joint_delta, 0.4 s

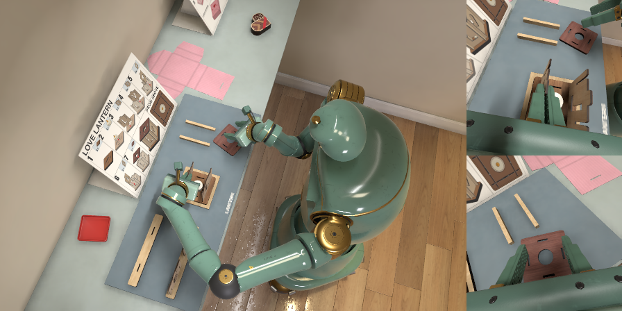R joints 25 -7 -34 137 29 -161 -77, 456 -156 885, 62 -32 -72, -46 -89 0, 54. L joints 105 39 -98 89 -69 62 -78, 567 74 913, -2 -70 -72, -99 9 -6, 3. Torso joints 220. Camera 356 620 2299, 5 -43 -90, -98 -21 4

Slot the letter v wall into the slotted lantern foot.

L497488500475508522486497
